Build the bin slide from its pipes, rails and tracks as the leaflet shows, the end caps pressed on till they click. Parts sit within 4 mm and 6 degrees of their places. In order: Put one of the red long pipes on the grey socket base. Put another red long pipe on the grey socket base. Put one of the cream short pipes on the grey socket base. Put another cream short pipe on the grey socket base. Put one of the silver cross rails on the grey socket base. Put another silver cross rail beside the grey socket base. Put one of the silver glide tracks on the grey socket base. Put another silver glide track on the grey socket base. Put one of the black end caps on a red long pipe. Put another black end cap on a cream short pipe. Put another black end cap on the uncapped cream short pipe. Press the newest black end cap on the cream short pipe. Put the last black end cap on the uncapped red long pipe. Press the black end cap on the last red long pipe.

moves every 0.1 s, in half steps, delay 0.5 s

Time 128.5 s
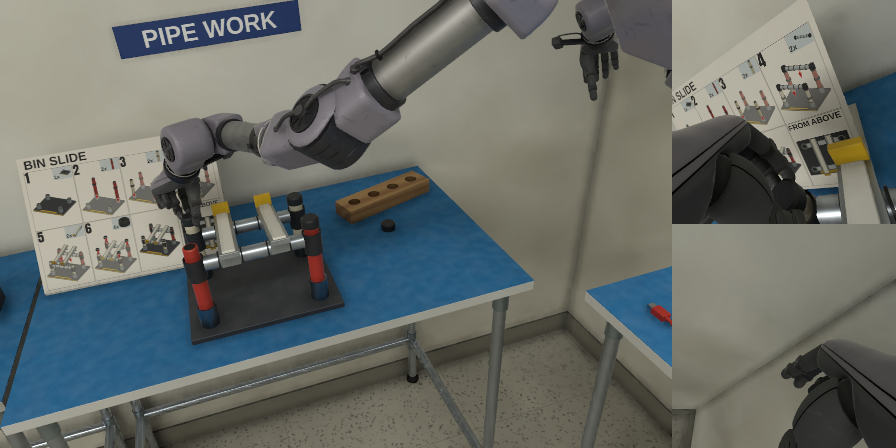C532 R642620571520598498532496595096t515488623i526605624m505606625r484606622l460602603e657594475 L413642491500600501566501425026t515474624i522434626m505432625r488457555l472460551e492574425

L501498498t500499500i500501500m500501500
Lt500501500i500499500m500499500
Li500499500
Lt501500500i500499500m500499500
L499496502i500499500m500499500
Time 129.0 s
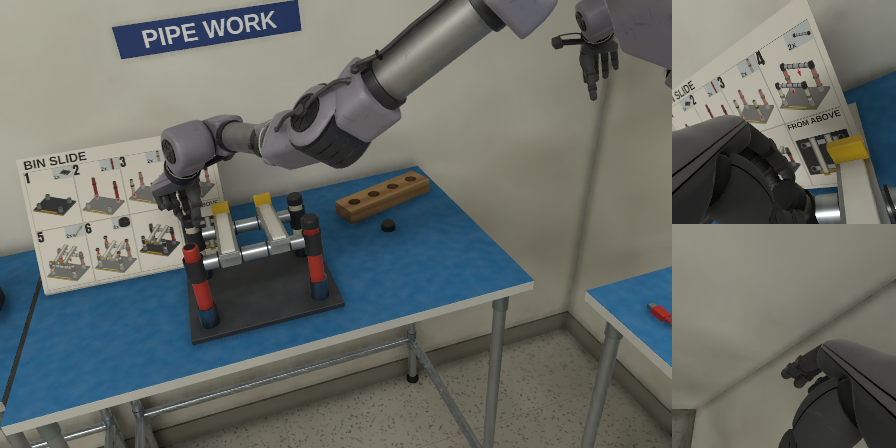C532 R642620571520598497532496595096t515488623i526605624m505606625r484606622l460602603e657594475 L413642491499600501566501425026t515474624i522434625m505432625r488457555l472460551e492574425

L495476504t500504500i501495500m500495500r500500501
L490458507498500499500t500507500i501492500m500493500r500502505l500501504
L475472517i501494500r500503506
L469496529t500503500m500498500r500503507l500501505
L481518526r500501506l500501505
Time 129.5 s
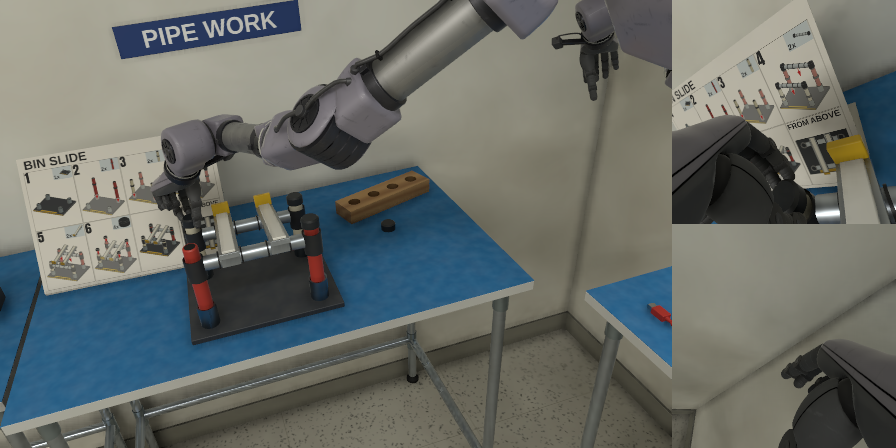C532 R642620571520598497532496595096t515488623i526605624m505606625r484606622l460602603e657594475 L413642491500600501567501425030t515476625i522432626m505430625r488457555l472460551e492574425

L495528511t500499500m500501500e501438587
L506526499l500501503e501454560
L511524495e504484522
Lt499495500r500500501
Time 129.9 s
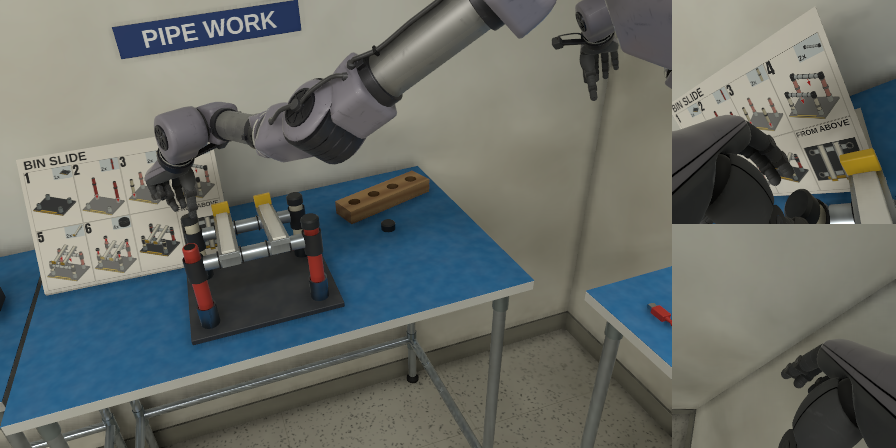C532 R642621571520598497532496595096t515488623i526605624m505606625r484606622l460602603e657594475 L409637493500600500567500425043t515483625i523425626m505424625r489460560l473461554e491568434

Lt499495500
Lt499495500
L510522497t499495500
Lt499496500i500498500m500498500
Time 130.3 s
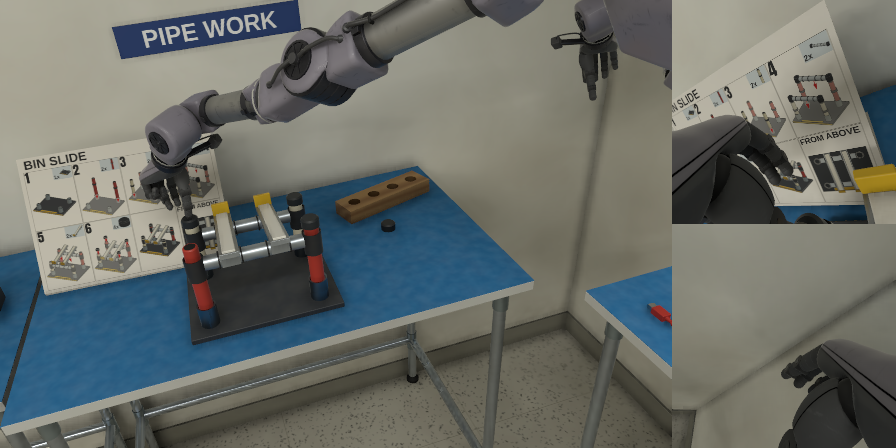C532 R642620571520598498532496595096t515488623i526605624m505606625r484606622l460602603e657593475 L407638496501600500567500425045t516485625i523425626m505424625r489460565l473462559e490558447

L505512496t499498500i500496500m500497500e507544460
L510500497t499499500m500497500e508570424
L514486498i500498500e505560422
L509474501t500501500e499532443
L519468508t500502500e499526443
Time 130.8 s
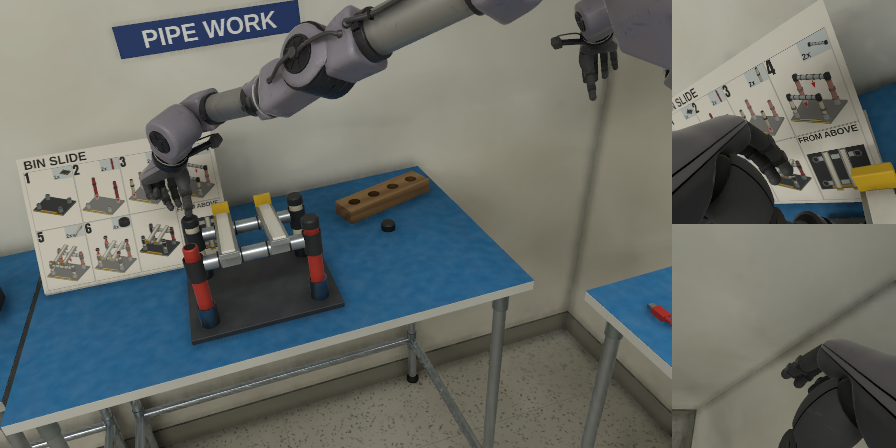C532 R642620571520598498532496595096t515488623i526605624m505606625r484606622l460602603e657594475 L407639496501600499567499425044t515484624i523424626m505424625r489460566l473463559e490558447

L553470516t501502500e508536427
L585478522t501502500
L599494530
L606508535t500501500
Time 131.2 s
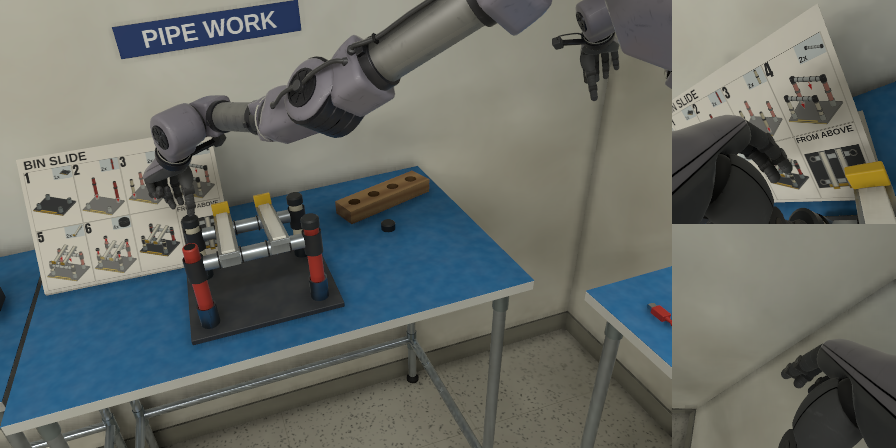C532 R643620571520598497532496595096t515488623i526605624m505606625r484606622l460602603e657594475 L409636496500600499567499425046t514483624i523421626m505421625r489460566l473463559e491569434

L607514533
L607514533
L604514533
L604514533
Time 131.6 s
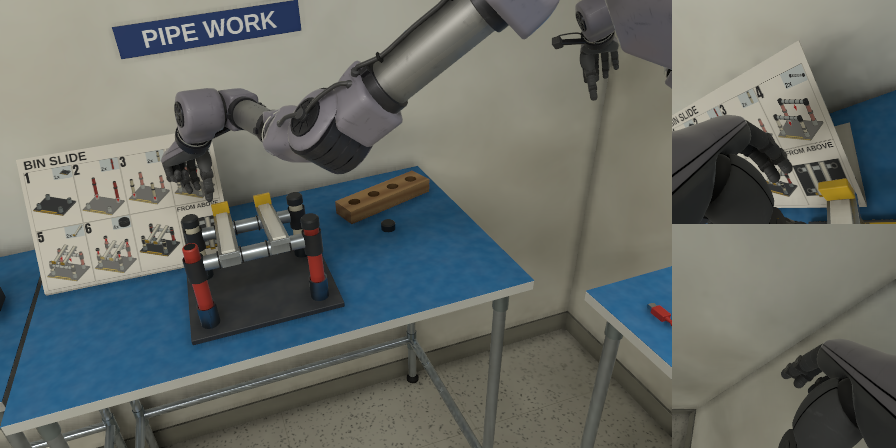C532 R642620571520598497532496595096t515488623i526605624m505606625r484606622l460602603e657593475 L425631500500600500567500425048t515485624i523421626m505421625r489460566l473463559e494577420

L607512533
L607512533500500500500
L603514532
L604514533
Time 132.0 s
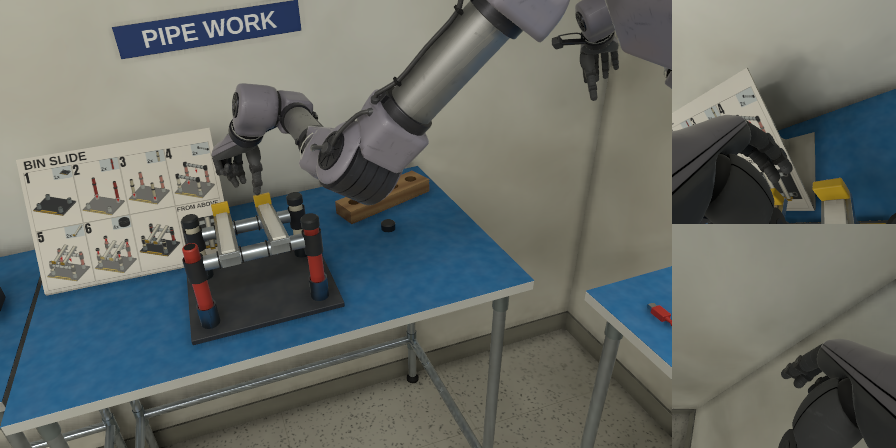C532 R642620571520598497532496595096t515488623i526605624m505606625r484606622l460602603e657593475 L447634507500600500567500425049t515485624i523421626m505421625r489460566l473463559e504587417

L604512533
L604514533
L603520532
L601530531
